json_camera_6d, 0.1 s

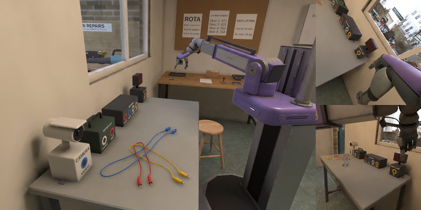R 184 -307 1478, -10 86 49, -97 3 -25, 45, tips 15 4 122, 15 93 122, 6 37 87, -9 31 78, -18 32 71. Base. Camera 514, 3 -93 -37
{"arm": {"position": [0.184, -0.307, 1.478], "rotation": [0.227, 0.504, -0.833, -0.968, 0.026, -0.248], "gripper": 0.045, "thumb": [0.015, 0.004, 0.122], "index": [0.015, 0.093, 0.122], "middle": [0.006, 0.037, 0.087], "ring": [-0.009, 0.031, 0.078], "little": [-0.018, 0.032, 0.071]}, "base": [0.000, 0.000, 0.000]}

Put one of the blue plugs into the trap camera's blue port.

{"arm": {"position": [0.166, -0.271, 1.428], "rotation": [0.333, 0.555, -0.762, -0.936, 0.096, -0.339], "gripper": 0.034, "thumb": [0.015, 0.013, 0.122], "index": [0.015, 0.085, 0.123], "middle": [0.006, 0.036, 0.087], "ring": [-0.009, 0.031, 0.078], "little": [-0.018, 0.033, 0.071]}, "base": [0.000, 0.000, 0.000]}
